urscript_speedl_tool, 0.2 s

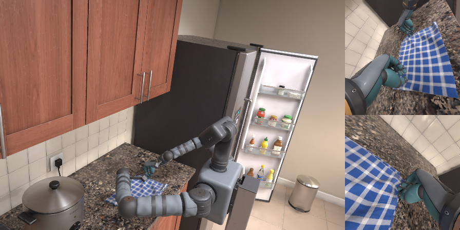R -28 958 1393, -6 100 3, -88 -7 47, 0, tips 14 34 125, 21 50 126, 4 47 125, -13 47 122, -27 49 109. L -124 897 1133, 0 100 4, 3 4 -100, 8, tips 15 -35 125, 21 -59 125, 4 -58 125, -13 -59 122, -28 -61 109. Camera 1886, 5 35 94, 99 -14 0

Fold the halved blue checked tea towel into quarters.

speedl(in_tool([0.005, 0.005, -0.032, 0.00, 0.00, 0.00]), a=5) # right
rq_move(255) # right
set_thumb([0.020, 0.150, -0.066]) # right
set_index([-0.009, -0.066, -0.032]) # right
set_middle([0.005, -0.039, -0.020]) # right
set_ring([0.000, 0.000, 0.000]) # right
set_little([0.000, 0.000, 0.000]) # right
speedl(in_tool([-0.003, -0.003, 0.002, 0.00, 0.00, 0.00]), a=5) # left
rq_move(232) # left
set_thumb([0.000, 0.000, 0.000]) # left
set_index([0.000, 0.000, 0.000]) # left
set_middle([0.000, 0.000, 0.000]) # left
set_ring([0.000, 0.000, 0.000]) # left
set_little([0.000, 0.000, 0.000]) # left
